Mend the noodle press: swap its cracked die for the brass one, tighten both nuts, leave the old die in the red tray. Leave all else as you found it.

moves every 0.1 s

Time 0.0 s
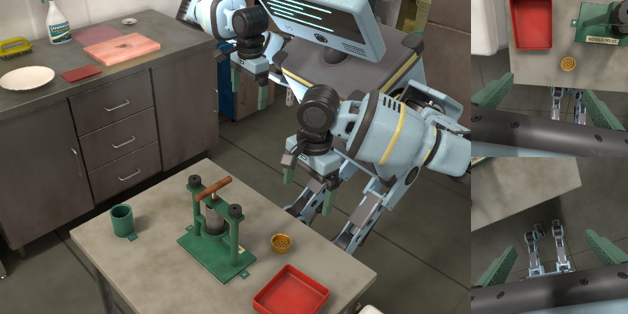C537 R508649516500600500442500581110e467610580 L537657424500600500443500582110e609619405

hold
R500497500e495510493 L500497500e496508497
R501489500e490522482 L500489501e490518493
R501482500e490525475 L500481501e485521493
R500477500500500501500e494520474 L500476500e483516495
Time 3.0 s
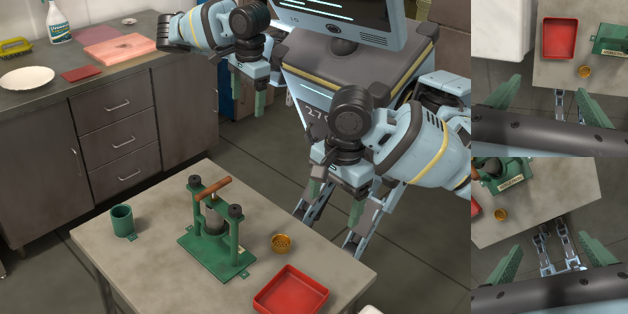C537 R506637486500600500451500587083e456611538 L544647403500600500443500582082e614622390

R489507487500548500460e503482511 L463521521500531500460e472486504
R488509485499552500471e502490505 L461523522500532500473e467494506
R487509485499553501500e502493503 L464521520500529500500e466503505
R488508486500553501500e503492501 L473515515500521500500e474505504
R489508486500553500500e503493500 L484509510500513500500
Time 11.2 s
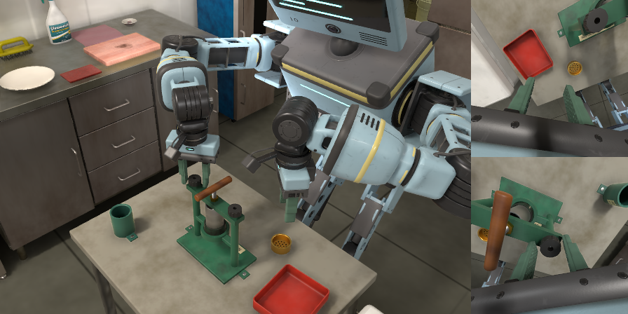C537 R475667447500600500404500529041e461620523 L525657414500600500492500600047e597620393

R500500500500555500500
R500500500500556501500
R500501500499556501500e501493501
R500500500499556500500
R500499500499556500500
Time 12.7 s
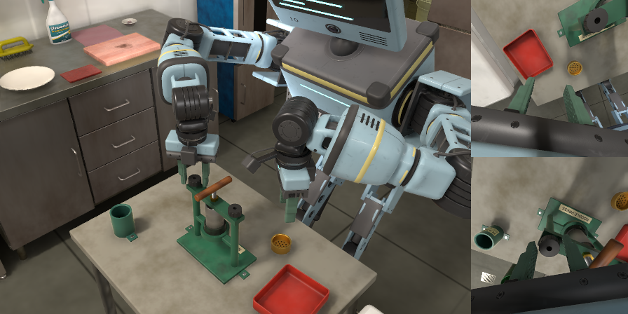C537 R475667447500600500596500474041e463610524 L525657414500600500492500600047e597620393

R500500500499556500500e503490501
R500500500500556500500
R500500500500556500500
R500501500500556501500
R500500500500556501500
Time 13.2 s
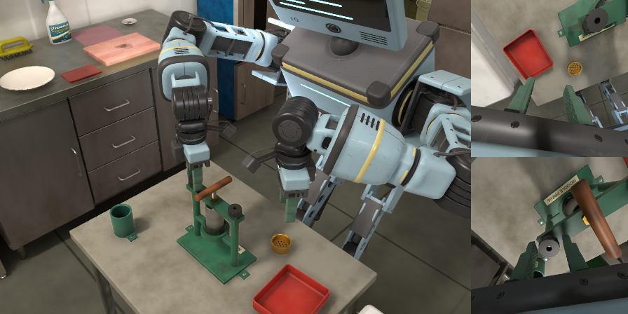C537 R475667447500600500526500403041e465605524 L525657414500600500492500600047e597620393

R500499500500556500500e506488500
R500499500499556500500
R500500500499556501500
R500500500500556500500
R500500500500556500500
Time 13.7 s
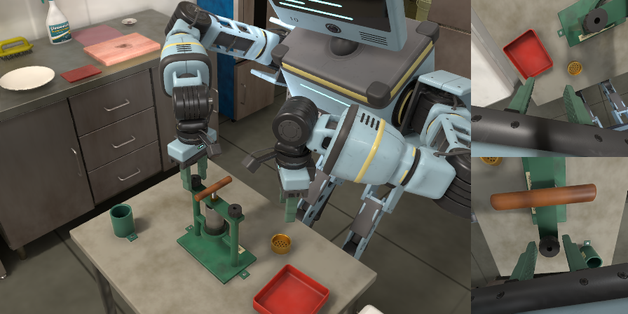C537 R475667447500600500430500429041e468600524 L525657414500600500492500600047e597620393

R500500500500553500500
R500500500500533500500
R500500500500512500500
hold
hold
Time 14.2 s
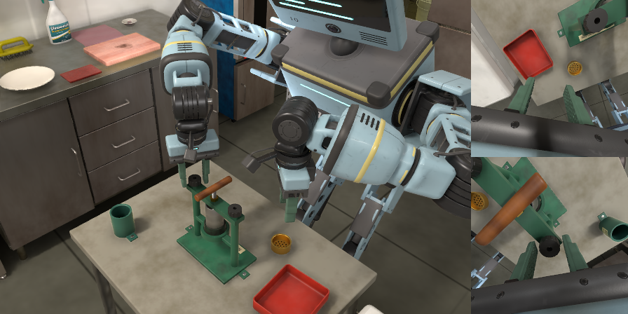C537 R475667447500600500404500472041e470597523 L525657414500600500492500600047e597620393

R500500500500491500460
R500500500500480500500e499501501
R500500500500464500500
R500500500500451500500
R500500500500445500500
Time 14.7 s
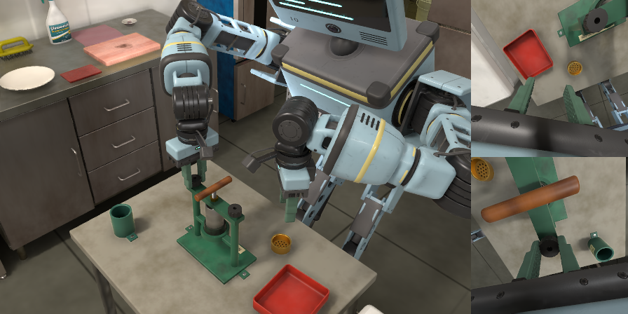C537 R475667447500600500429500430027e468599524 L525657414500600500492500600047e597620393

R500500500501444500500
R500500500501444500500
R500500500501444500500
R500500500501444500500e497508498
R500500499501444500500
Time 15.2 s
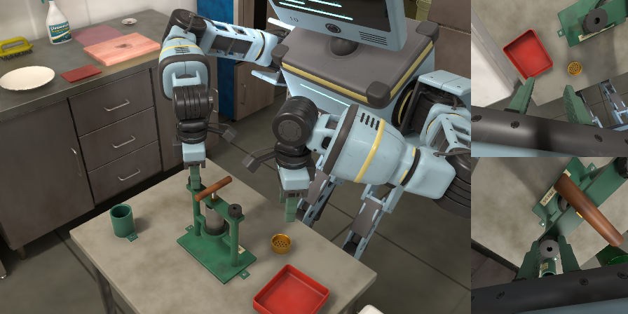C537 R475667448500600499514499401027e465605524 L525657414500600500492500600047e597620393

R500500499501444500500
R500500499502444500500
R500500499502443500500
R500500499502443500500e500505497
R500500499502444500500
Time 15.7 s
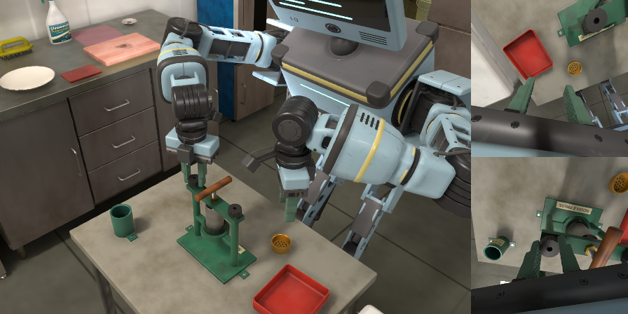C537 R475667448500600499596499473027e463610525 L525657414500600500492500600047e597620393

R500501499502444501500
R500501499502444501500
R500501499502444501500
R501501499501444501500
R501501499501443501500e501503496
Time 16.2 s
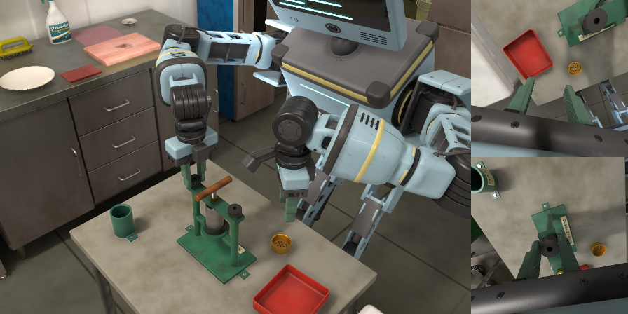C537 R475667448501600499579500561027e461614524 L525657414500600500492500600047e597620393

R501501499501443501500
R501501499501444501500
R501501499501444501500
R501501499501443501500
R501501499500443501500
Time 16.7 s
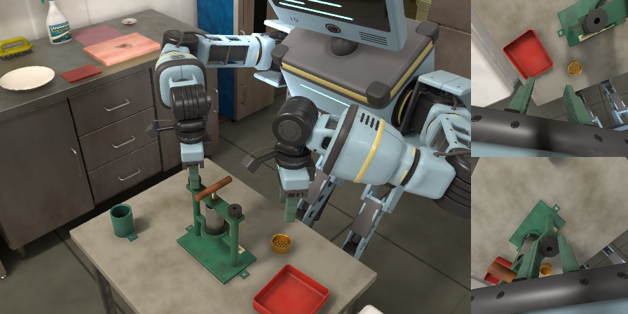C537 R475667448501600500487500599027e461617524 L525657414500600500492500600047e597620393

R501501500500444501500e500503498
R501501500500444501500
R501501500500444501500
R501501500500444500500
R501501500500447500500e500502499
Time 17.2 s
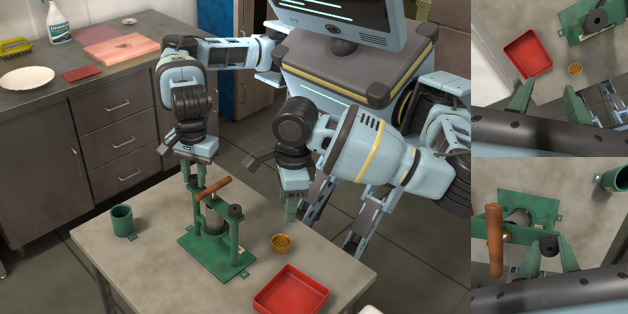C537 R475667447500600500408500539027e461620523 L525657414500600500492500600047e597620393

R501501500500466500500
hold
hold
hold
R501501500500509500513
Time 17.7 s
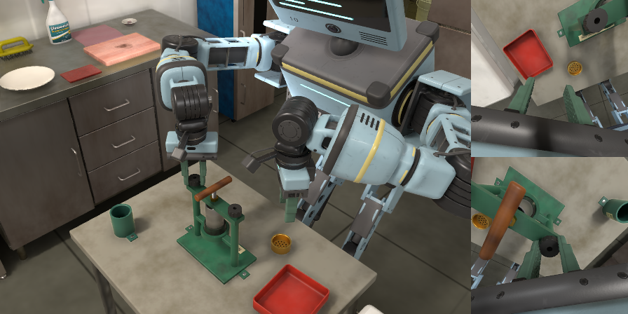C537 R475667447500600500400500500027e461620523 L525657414500600500492500600047e597620393

R501501500500520500500
R501501500500536501500
R500500500500549501500
R500500500500555500500e501494502
R499500500499556500500
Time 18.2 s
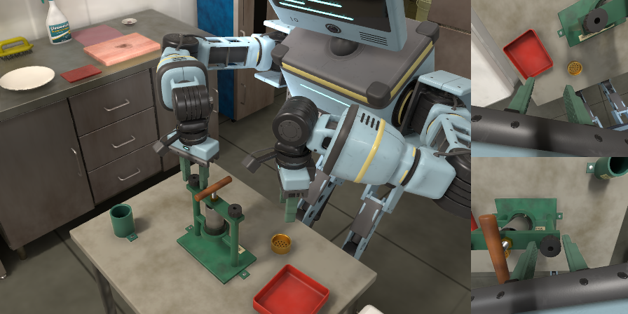C537 R476667447500600500423500564040e461619523 L525657414500600500492500600047e597620393

R499499500499556501500
R500499500500556500500
R501500500500557500500
R500500500500557501500e502491501
R500500500499556501500
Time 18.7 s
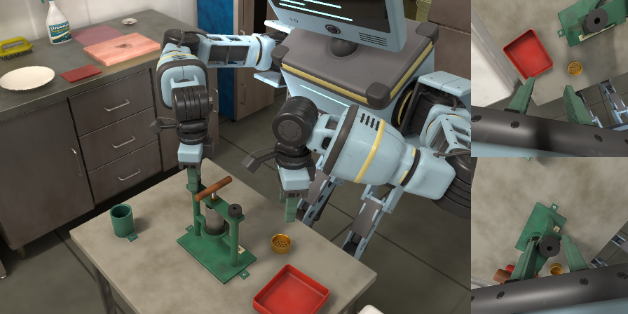C537 R475667447500600501517499599040e462616523 L525657414500600500492500600047e597620393

R500499500499556500500
R500501500500556500500
R500500500500556500500
R500500500499556501500e502491502
R500499500499556501500
